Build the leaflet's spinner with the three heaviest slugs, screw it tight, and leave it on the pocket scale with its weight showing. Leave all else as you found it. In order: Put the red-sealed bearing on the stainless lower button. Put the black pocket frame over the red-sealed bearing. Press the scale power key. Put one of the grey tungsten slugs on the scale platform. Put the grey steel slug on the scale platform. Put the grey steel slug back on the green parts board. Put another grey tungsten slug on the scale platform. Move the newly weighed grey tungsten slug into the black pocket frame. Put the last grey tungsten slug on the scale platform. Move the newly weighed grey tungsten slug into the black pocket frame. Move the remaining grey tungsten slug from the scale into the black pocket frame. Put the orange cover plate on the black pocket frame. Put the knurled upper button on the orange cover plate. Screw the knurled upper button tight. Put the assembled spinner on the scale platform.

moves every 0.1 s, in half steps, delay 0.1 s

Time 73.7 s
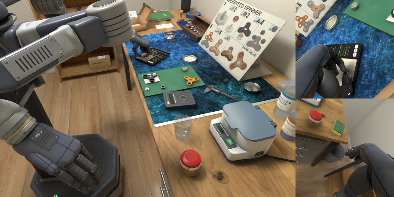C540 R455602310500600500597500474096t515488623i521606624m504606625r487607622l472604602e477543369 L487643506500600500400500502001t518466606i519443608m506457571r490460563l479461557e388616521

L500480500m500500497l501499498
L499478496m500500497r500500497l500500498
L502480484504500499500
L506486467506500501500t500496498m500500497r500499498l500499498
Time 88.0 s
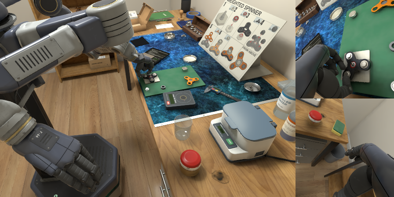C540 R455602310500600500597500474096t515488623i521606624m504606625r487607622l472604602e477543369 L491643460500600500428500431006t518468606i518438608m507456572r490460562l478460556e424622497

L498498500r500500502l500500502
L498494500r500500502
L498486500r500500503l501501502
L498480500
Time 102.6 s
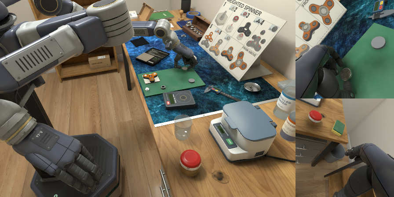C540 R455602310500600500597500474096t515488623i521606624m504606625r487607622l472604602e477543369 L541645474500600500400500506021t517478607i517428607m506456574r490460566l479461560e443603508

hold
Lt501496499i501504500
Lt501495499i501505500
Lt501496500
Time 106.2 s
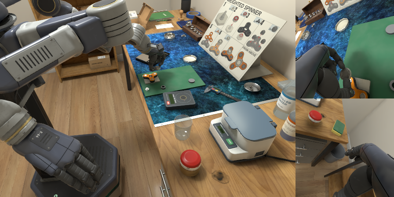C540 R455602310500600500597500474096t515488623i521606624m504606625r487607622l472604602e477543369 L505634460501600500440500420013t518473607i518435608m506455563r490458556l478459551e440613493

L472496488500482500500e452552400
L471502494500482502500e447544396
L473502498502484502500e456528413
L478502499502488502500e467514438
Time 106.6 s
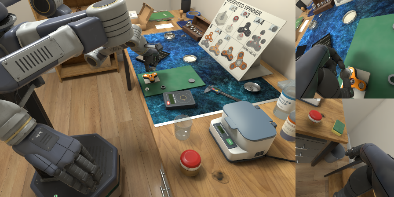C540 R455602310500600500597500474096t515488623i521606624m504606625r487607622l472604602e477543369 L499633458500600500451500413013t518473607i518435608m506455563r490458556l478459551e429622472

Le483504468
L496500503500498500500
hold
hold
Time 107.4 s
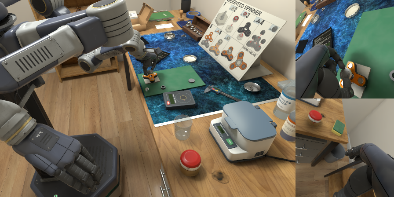C540 R455602310500600500597500474096t515488623i521606624m504606625r487607622l472604602e477543369 L497638458500600500453500412013t518473607i518435608m506455563r490458556l478459551e425624468

L498508502
L498506502
L498506500
L498506500
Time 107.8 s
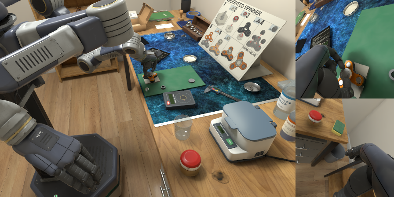C540 R455602310500600500597500474096t515488623i521606624m504606625r487607622l472604602e477543369 L497640458500600500453500412013t518473607i518435608m506455563r490458556l478459551e424624469

L498504500
L498504502
hold
hold
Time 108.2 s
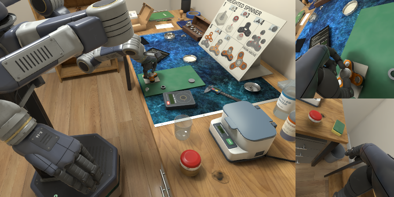C540 R455602310500600500597500474096t515488623i521606624m504606625r487607622l472604602e477543369 L497641458500600500453500412013t518473607i518435608m506455563r490458556l478459551e423625469

hold
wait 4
L498498502500516500500t501495497r500499500l500499499
L498500502500536500500
L498500502500566500500t500494497i500507497
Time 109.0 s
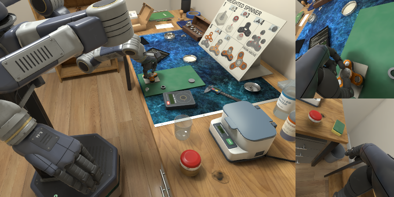C540 R455602310500600500597500474096t515488623i521606624m504606625r487607622l472604602e477543369 L497641458499600500446500416013t518473607i518435608m506455563r490458556l478458551e421626470

L498500502500592500500
L498500502500602500500
L498500500500602500500
L498500500498602500500
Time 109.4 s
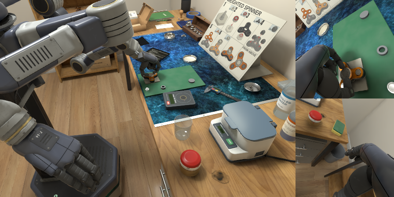C540 R455602310500600500597500474096t515488623i521606624m504606625r487607622l472604602e477543369 L498641458499600500405499470013t518473607i517435608m506455563r490457556l478458551e409629476

L498500500498604500500
L498500500498604500500
L498500500498604500500
L498500500498604500500
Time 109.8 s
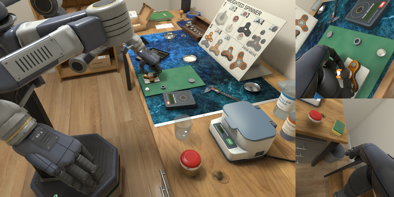C540 R455602310500600500597500474096t515488623i521606624m504606625r487607622l472604602e477543369 L498641458499600500411499546013t518472607i517435608m506455563r490457556l478458551e412629480

L498502500500606500500
L498502500500606500500
L498500500498604502500
L496500503498604502500
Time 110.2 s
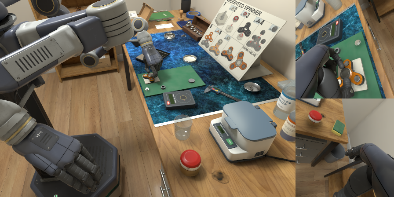C540 R455602310500600500597500474096t515488623i521606624m504606625r487607622l472604602e477543369 L498641458500600501471500596013t518472607i517434608m506455563r490457556l478458551e428622486

L496500503500598500500
L496500503500560500500
hold
hold
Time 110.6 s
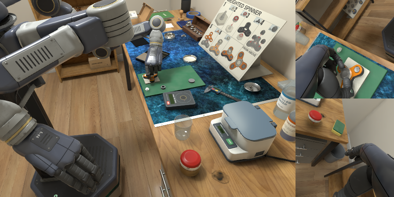C540 R455602310500600500597500474096t515488623i521606624m504606625r487607622l472604602e477543369 L498641458500600500527500596013t518472607i517434608m506455563r490457556l478458551e438615488

hold
L498500502
L498500502500500502500t500496498i501505498
L498500502500502502500t500499499i500502499
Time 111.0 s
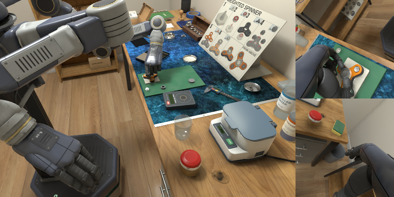C540 R455602310500600500597500474096t515488623i521606624m504606625r487607622l472604602e477543369 L498641458500600500527500596013t518472607i517434608m506455563r490457556l478458551e438615488

L496500503502502500500t500501500i500499500
L496500503502502500500t500503500i500498500
L498500502500496500500t500504500i500497500
L498500500500462500500t500502500
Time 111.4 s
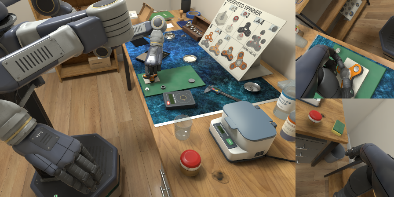C540 R455602310500600500597500474096t515488623i521606624m504606625r487607622l472604602e477543369 L498641458500600500528500596015t518474606i517433608m506455563r490457556l478458551e438615488

L498500500500424500500
L498498502500406498500m500501505r500501504l500501501
L498498502500404498500m500500506l501502505
L496500501500404500500t499500500m500500506r500503504l500502504
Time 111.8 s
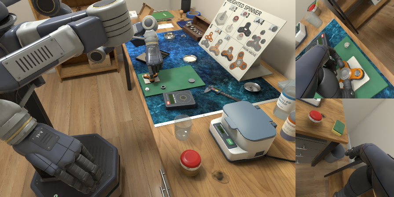C540 R455602310500600500597500474096t515488623i521606624m504606625r487607622l472604602e477543369 L498642458500600500472500596017t518475606i517431608m506456566r490458558l478459551e424624485

L498500500500404500500m500500506r500501505l501502506
L498498500502404500500m500501505r500501505
L496498501502404500500r500499503l501500504
L496498501500404498500r500500502l500500502
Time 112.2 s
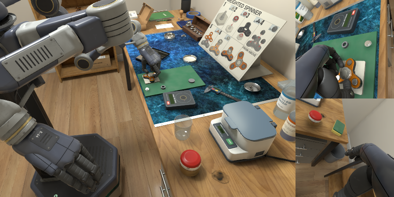C540 R455602310500600500597500474096t515488623i521606624m504606625r487607622l472604602e477543369 L498642458499600500414499552017t517475606i517431608m506457573r490460564l479461558e410629479

L498500500500404498500m500500501
L498500498500404500500
L498500498502404500500
L500498498502404500500
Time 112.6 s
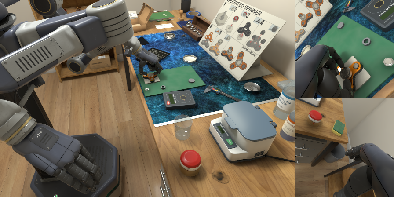C540 R455602310500600500597500474096t515488623i521606624m504606625r487607622l472604602e477543369 L497642458500600499402500481017t517475606i517431608m506457574r490460566l478461559e409630476

L498500498500404500500
L498500500500404502500
L498500500502410502500t500496500i500504500
L498498498502446502500t500495500i500505500
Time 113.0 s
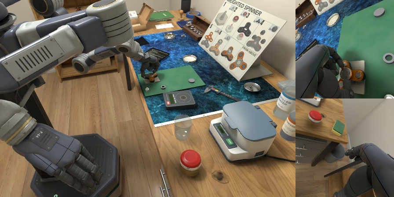C540 R455602310500600500597500474096t515488623i521606624m504606625r487607622l472604602e477543369 L498642458500600499439500420017t517475606i517431608m506457574r490460566l478461559e421626470

Li501505500
Lt500501500i500501500
L498500502500504500500t500499498i500503498m500500499l501500499
L498500500500506500500t500498498i500504498m500500497r500500497l501499498
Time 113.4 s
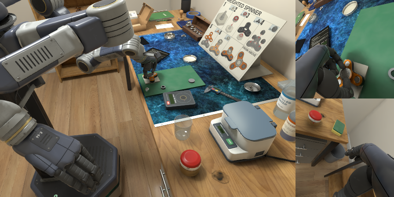C540 R455602310500600500597500474096t515488623i521606624m504606625r487607622l472604602e477543369 L497641458500600500452500412013t517473607i517434608m506457574r490460566l478461559e423625469

L498500500500512500500l501500497
L498500502498546500500t501496499i501505499m500500497r500500497
L498500502498582502500i501506498m500500497r500500497l500500498
L498500502500600500500t500495498m500500497r500500497l500500498
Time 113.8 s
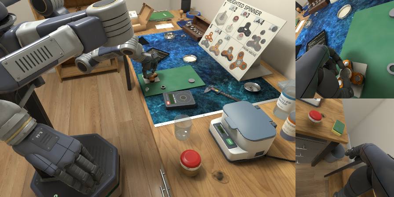C540 R455602310500600501597500474096t515488623i521606624m504606625r487607622l472604602e477543369 L498641458500600500431500427012t518473606i517435608m506457571r490460562l479461557e416628473

L498502500500604500500t500494498i501507498m500500497r500500497l500499498
L498502500500604500500
L498502500500604500500m500500497r500499497l501499498
L498502500498602500500
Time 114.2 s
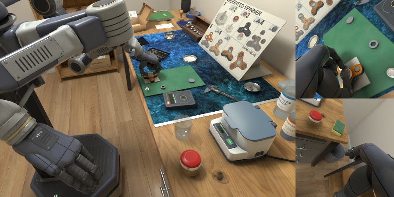C540 R455602310500600500597500474096t515488623i521606624m504606625r487607622l472604602e477543369 L498641458499600501400499497012t518473607i517435608m506457567r490460559l479460554e408630477

L498502500498602500500i501507497m500500497l500499498
L498502500498604500500
L498502500498604500500t500494497m500499498r499499499
L496502501498604500500
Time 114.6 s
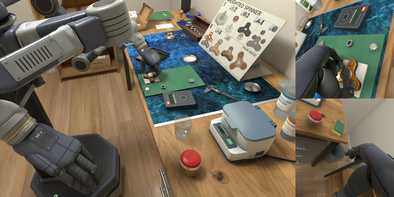C540 R455602310500600500597500474096t515488623i521606624m504606625r487607622l472604602e477543369 L498641458500600500427499569012t518473607i517435608m506457564r490459557l479459552e417627482

L496502501500604500500
L498502500500604500500m500499499r500499499l500499499
L498502500500602502500
L496502503500602502500
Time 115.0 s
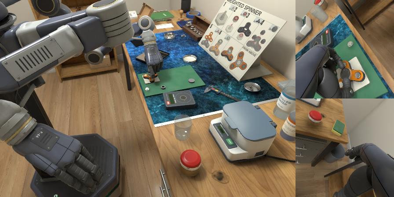C540 R455602310500600500597500474096t515488623i521606624m504606625r487607622l472604602e477543369 L498641458501600500498500600013t517472607i517435608m506455563r490458556l478458551e434618487

L496502501500602502500e576438524
L498502500500596500500e571430533
L496502501500588500500e565422535
L496502503500562500500e548438526
